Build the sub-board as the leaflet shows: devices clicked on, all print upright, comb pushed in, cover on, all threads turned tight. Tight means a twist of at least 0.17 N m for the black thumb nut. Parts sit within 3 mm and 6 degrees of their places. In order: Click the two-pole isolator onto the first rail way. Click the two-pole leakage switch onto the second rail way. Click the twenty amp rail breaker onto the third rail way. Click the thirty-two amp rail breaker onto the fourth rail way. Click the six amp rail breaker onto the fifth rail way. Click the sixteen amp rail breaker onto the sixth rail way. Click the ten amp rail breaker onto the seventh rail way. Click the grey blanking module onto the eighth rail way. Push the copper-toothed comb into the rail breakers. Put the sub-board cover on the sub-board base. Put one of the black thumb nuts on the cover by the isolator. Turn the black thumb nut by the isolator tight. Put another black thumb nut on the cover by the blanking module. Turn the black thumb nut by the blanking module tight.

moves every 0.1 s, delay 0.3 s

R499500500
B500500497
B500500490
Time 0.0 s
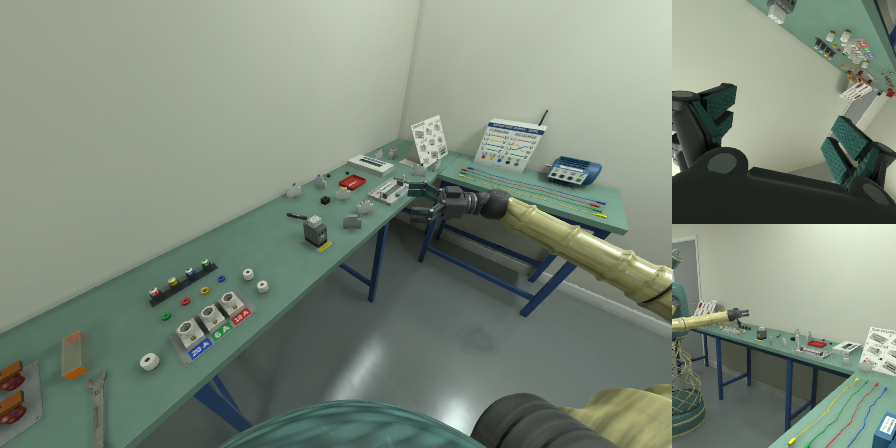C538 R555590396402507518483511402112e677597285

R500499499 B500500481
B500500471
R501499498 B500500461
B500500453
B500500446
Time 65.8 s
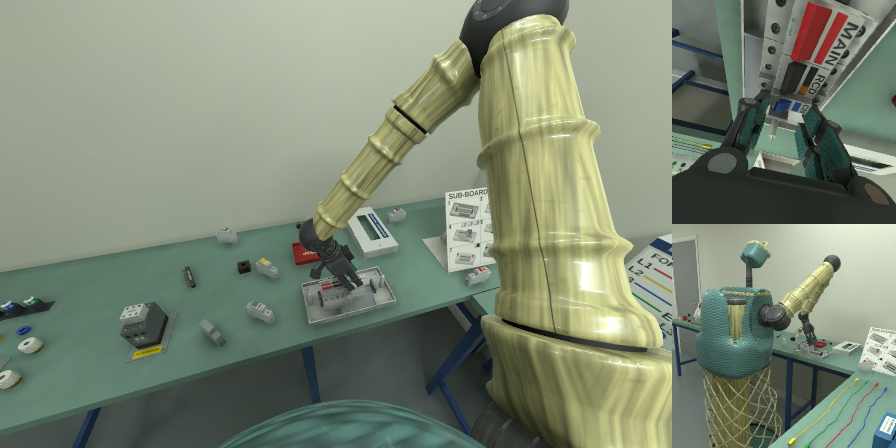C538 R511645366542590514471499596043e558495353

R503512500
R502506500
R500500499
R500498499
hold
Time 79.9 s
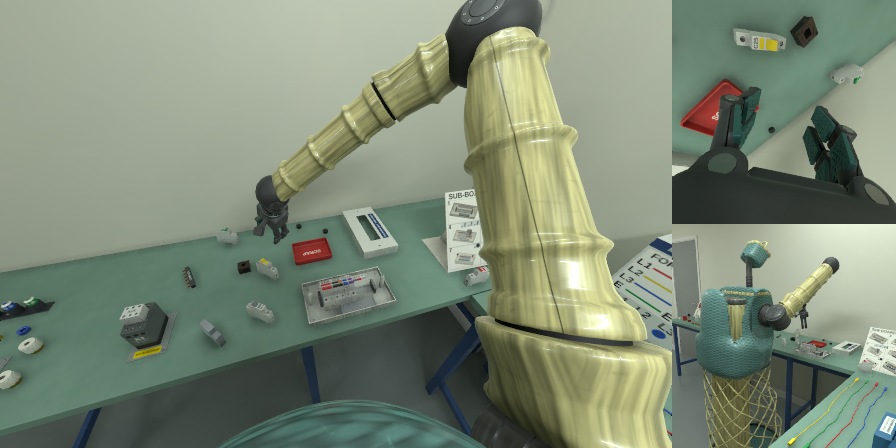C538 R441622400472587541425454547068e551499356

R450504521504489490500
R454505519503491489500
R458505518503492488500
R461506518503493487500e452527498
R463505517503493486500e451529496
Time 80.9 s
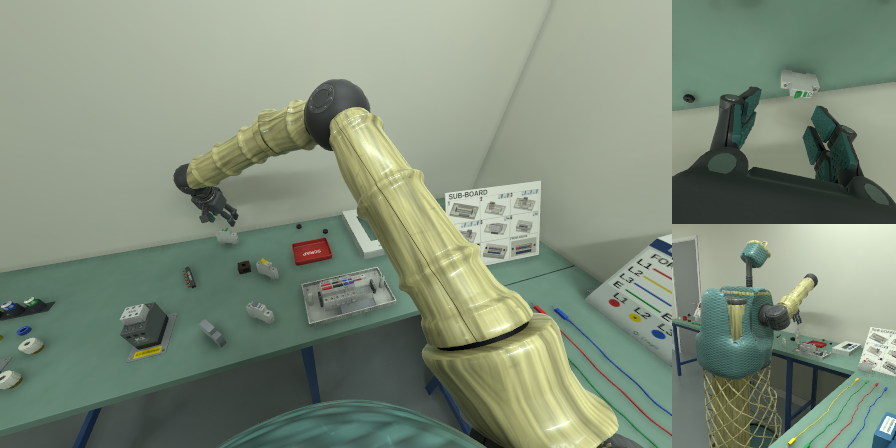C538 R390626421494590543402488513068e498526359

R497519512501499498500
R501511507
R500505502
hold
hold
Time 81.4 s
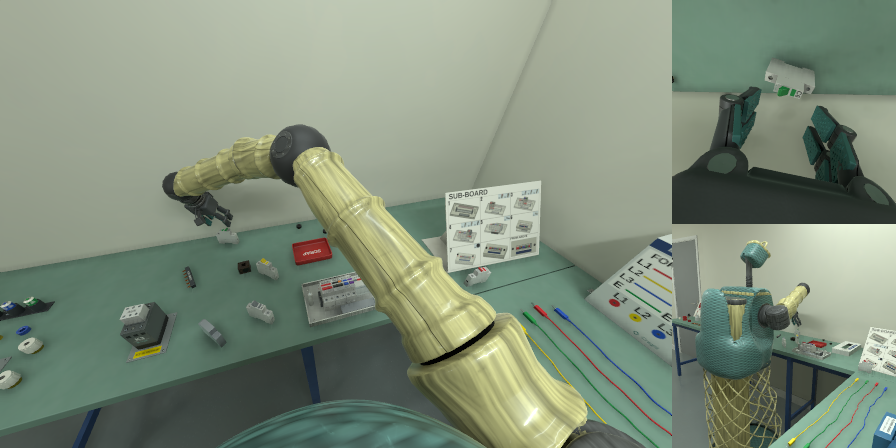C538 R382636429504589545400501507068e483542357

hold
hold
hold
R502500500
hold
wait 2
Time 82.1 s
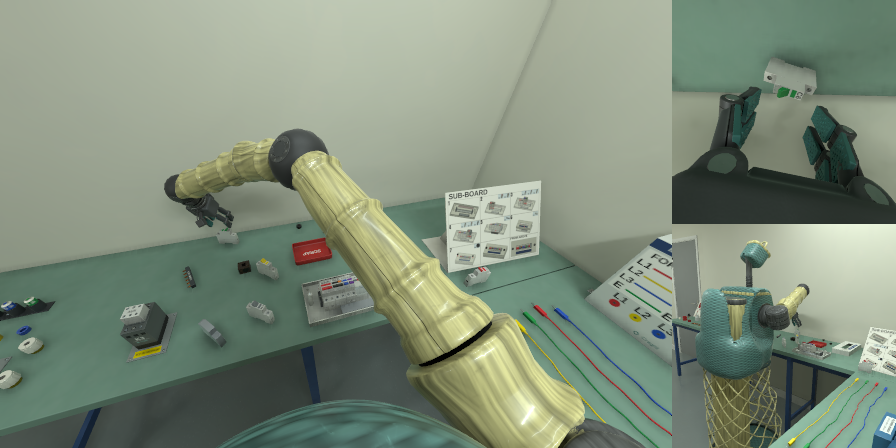C538 R382637430504589546400501507068e482543357

R499505501
R499511504500499501487
R499519507
R500522510e497520504
R500519509e499519504
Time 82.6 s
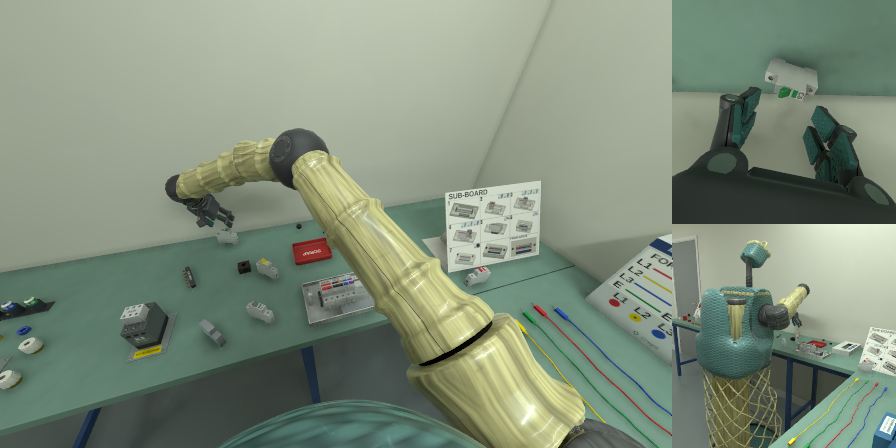C538 R382638430504589546400501507068e483544357

R501513507
R501506503
hold
hold
R500500500500500500479
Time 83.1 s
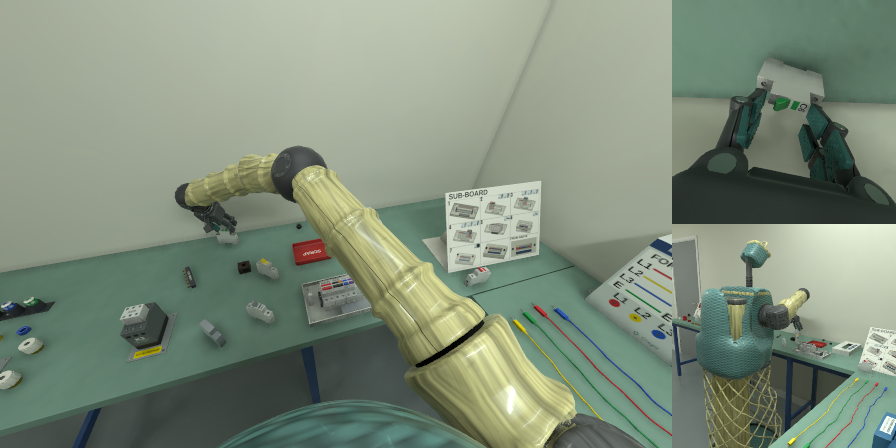C538 R382647435503589545400500506055e482552359

R500500500
hold
hold
hold
hold
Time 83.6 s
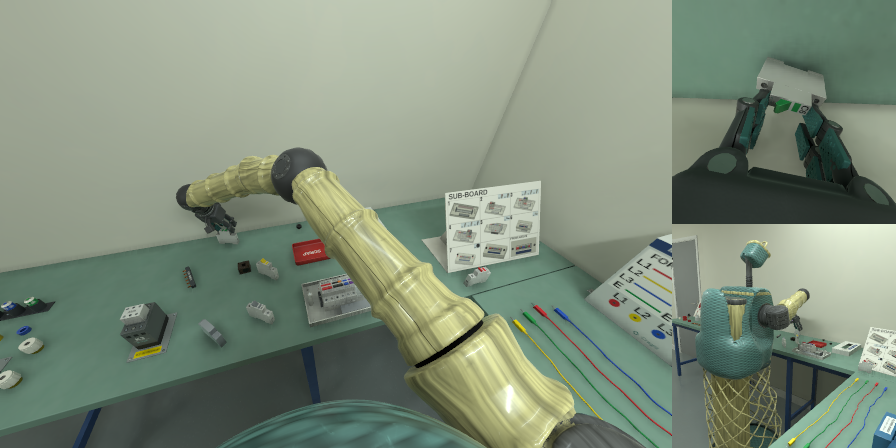C538 R382648435503589545400500506044e481553359

R500491500
R500481500
R500466499
R500455499e507476497
R503450498500501501500e511473499
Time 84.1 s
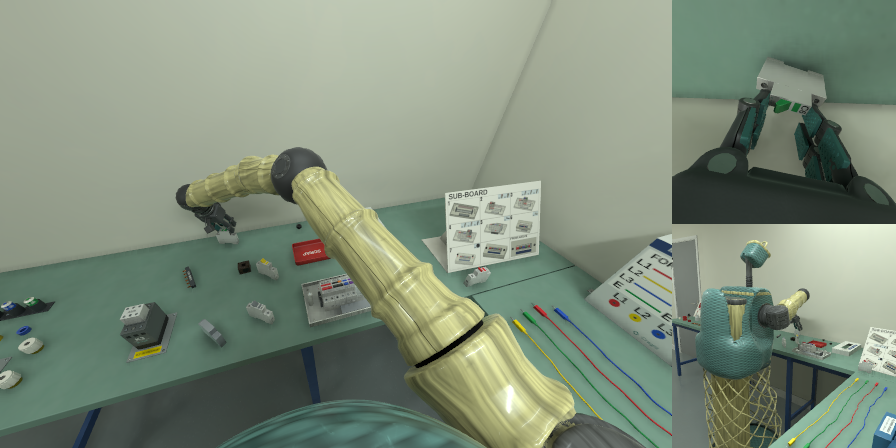C538 R382647435503589546400500506043e482552359

R508455497499501502500
R517464493499503505500
R524474488499504509500
R531484486499505511500
R534492484498506512500e549469508
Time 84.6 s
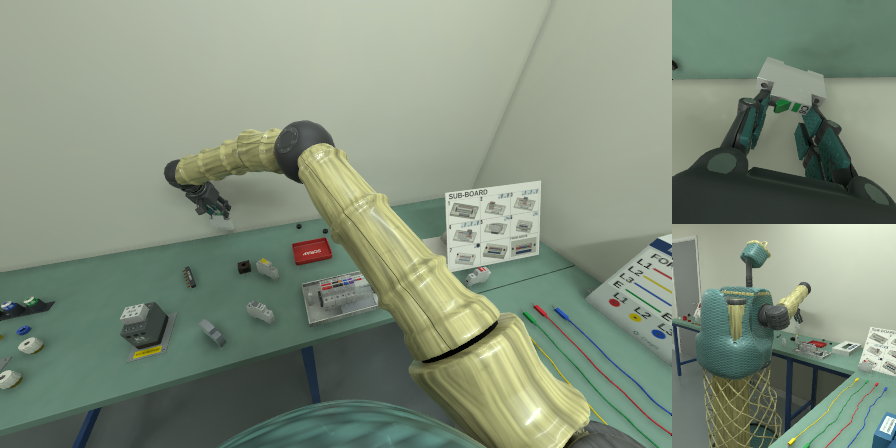C538 R383627434502589546400498507043e487538358

R535496483498506512500e549473507
R536497482497507512500e548474504
R538496481497507511500e547475501
R540496480497508511500e547476498
R544497479497509511500e548475495
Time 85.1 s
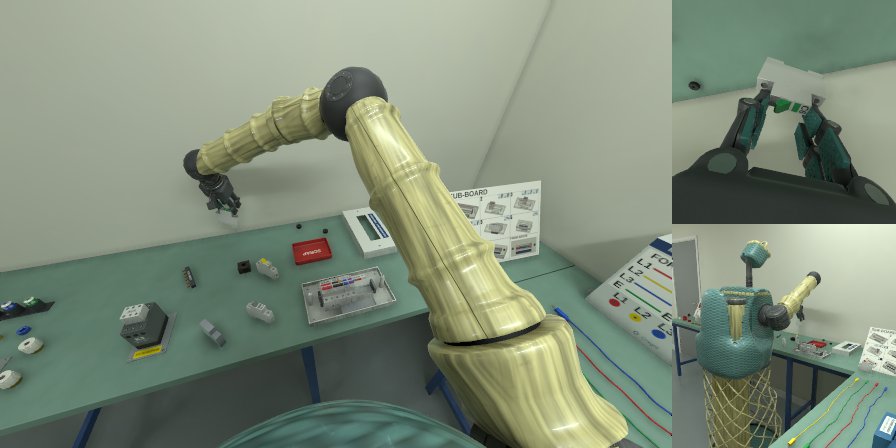C538 R399616426488589545404478516043e510519361

R547497477497509510500e548475493
R551497476496510509500e548476491
R553498474496511509500e548478488
R555499474496512507500e547480486
R556499473495513505500e545483486
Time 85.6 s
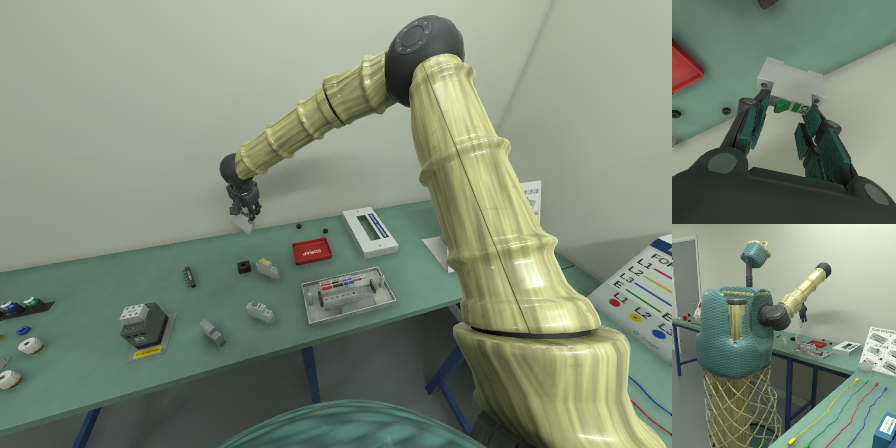C538 R422614415475587544414460532043e536504359

R555500473495514503500e543485485
R556502473494514500500e539487485
R556502473494514498500e536487484
R556502473494515496500e532488483
R557503473493515494500
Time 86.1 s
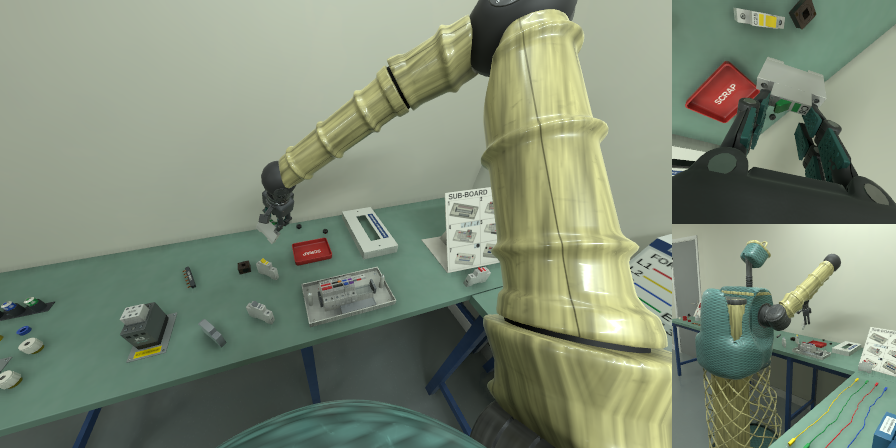C538 R452613401474586543429453553043e561493351

R556504473492516491500
R557505473492517488500e513488484
R556505472491517485500e507489487
R557506472490518482500e498489489
R556506473491518479500e488490492
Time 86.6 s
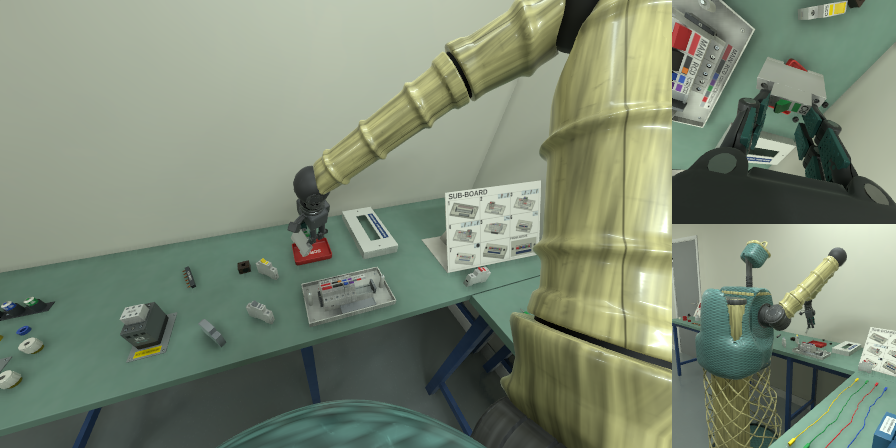C538 R483615387492592537444465575043e578487342

R550508475492516479500e481493497
R542509480493514481500e477496502
R526513488496509487500e479501507
R511516495498504494500
R503511499
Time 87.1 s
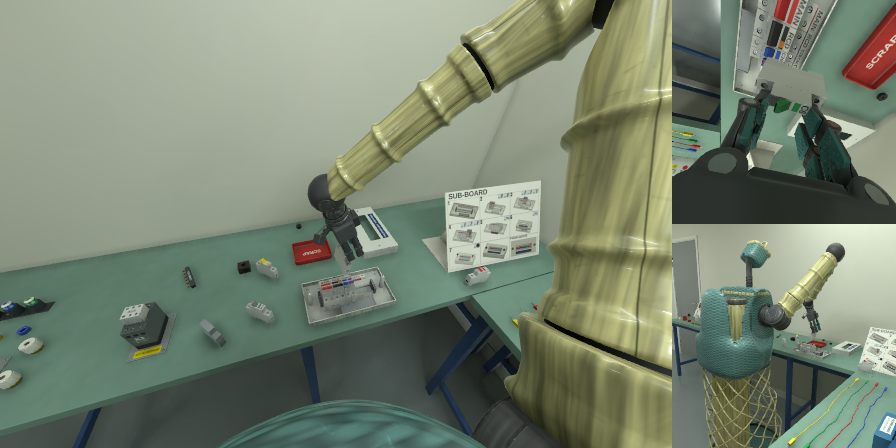C538 R513618373531593520464492593043e577481336

hold
hold
hold
hold
hold
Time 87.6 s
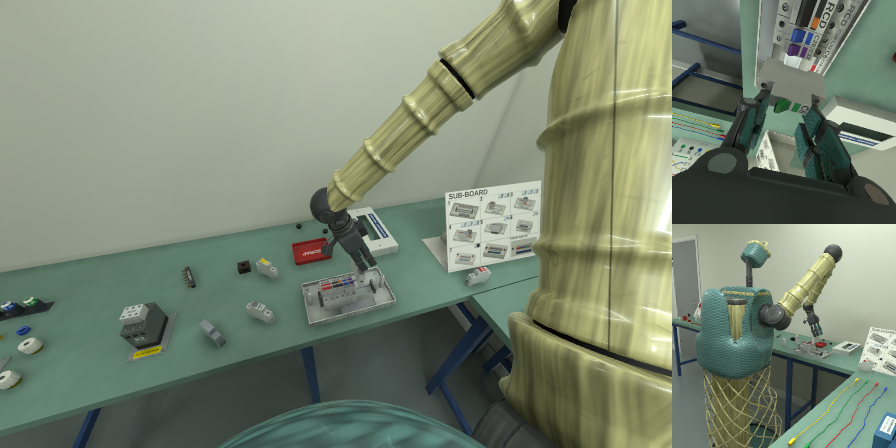C538 R520624369543589513472500596043e571482339

hold
R499500500
hold
hold
hold
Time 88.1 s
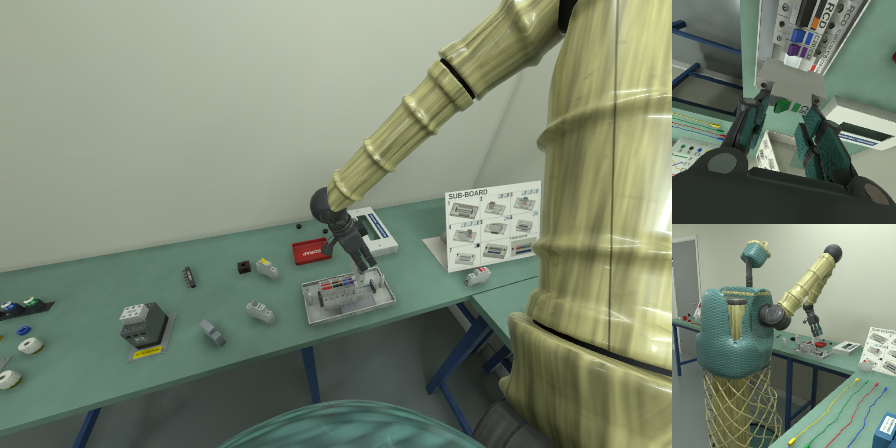C538 R520624370543589513472500596043e571482339

hold
R500507498
R500516498
R499526498
R498532499e485516519
